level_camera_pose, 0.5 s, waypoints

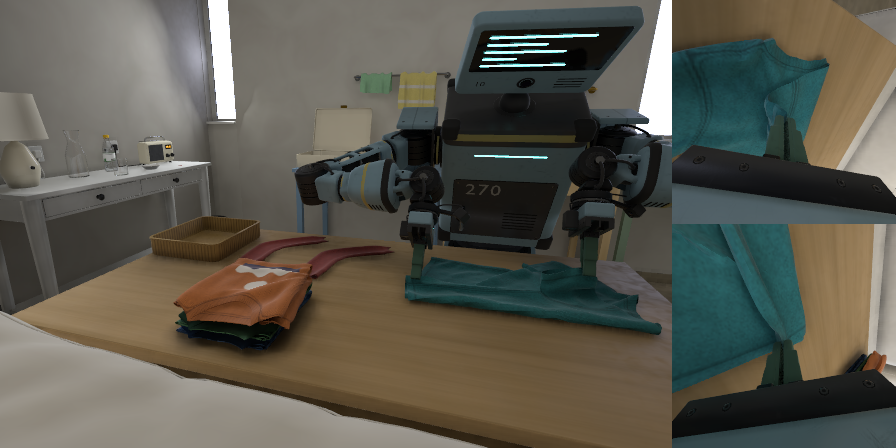R 169 319 745, -19 81 -55, -27 -58 -77, 2. L 486 286 683, -15 89 -43, -28 -46 -84, 4. Base. Camera 354, 0 27 96, 100 0 0
R542580436481581445473442423002 L622571421485589457472454416004 B500500500

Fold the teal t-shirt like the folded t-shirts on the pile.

R542582437481581445473442424003 L623580423484587453472450418005
